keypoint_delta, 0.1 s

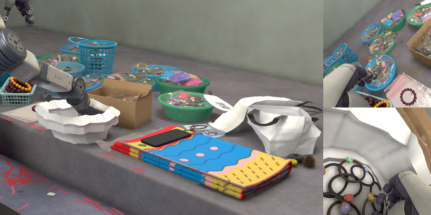R -210 613 1736, 20 98 -7, 31 0 95, 5, tips 17 32 107, 18 61 108, 6 43 74, -10 40 67, -22 39 60. L -505 260 1937, 0 100 0, -66 0 -75, 96, tips 15 12 123, 21 -106 124, 4 -106 125, -13 -107 122, -28 -104 102. Camera 620, 1 28 96, 100 -4 0

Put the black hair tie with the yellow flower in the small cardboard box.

R500505500499500496502500504t500500500i500500500m500500500r500500500l501500500 L500500500
